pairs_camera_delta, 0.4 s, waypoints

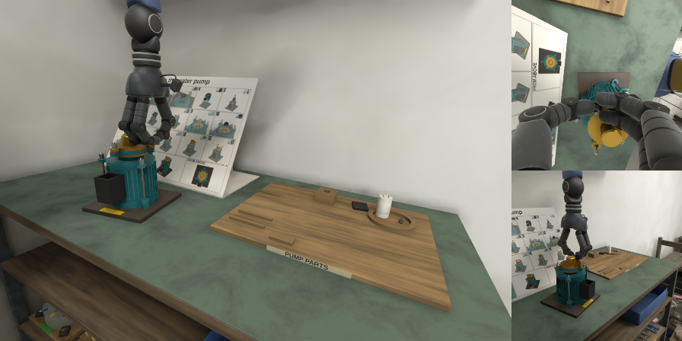R -256 -67 637, -5 95 30, -35 27 -90, 3, tips 0 -14 158, 15 7 157, -15 14 160. Base. Camera 303, 4 -95 -30

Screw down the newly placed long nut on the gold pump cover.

position x=+0 y=-3 z=+5 rotation rx=+1.6 ry=-31.9 rz=-10.4 grip=+5 thumb thumb_x=+0 thumb_y=-1 thumb_z=+0 index index_x=+0 index_y=+6 index_z=+2 middle middle_x=+0 middle_y=+0 middle_z=+0 | base forward=+0 left=+0 turn_left=+0.0
